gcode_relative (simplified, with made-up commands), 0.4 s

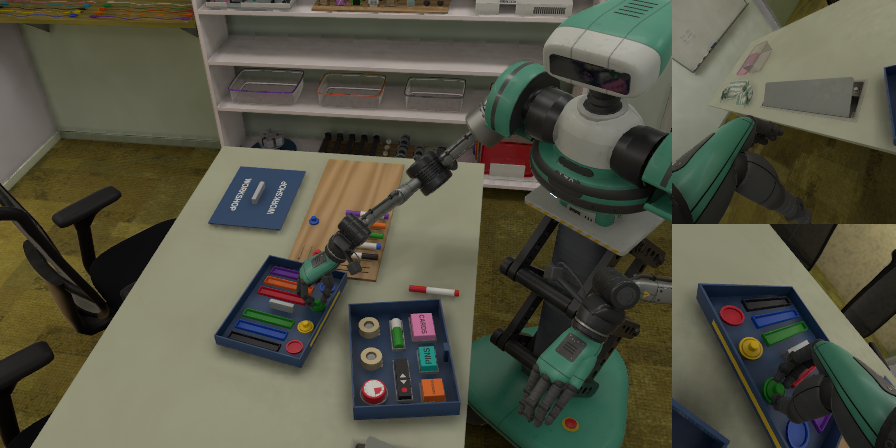R 608 -320 39, 0 0 -100, 87 -49 0, 13, tips 15 33 125, 24 62 125, 6 62 126, -10 42 56, -22 42 51. L 552 294 246, 1 0 -100, -100 0 -1, 96, tips 15 12 123, 21 -106 124, 4 -106 125, -13 -107 122, -28 -104 102. Base. Camera 1216 642 1196, -45 -63 -63, -78 62 -6

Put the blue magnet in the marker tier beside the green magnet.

T1 G91 G1 X0.2 Y0.0 Z9.6 A0.0 B0.0 C0.0 S18.7
T1 M100 (middle) 0.0 -1.0 0.0
T1 M100 (ring) 0.1 -1.4 5.1
T1 M100 (little) 1.0 -1.4 6.9
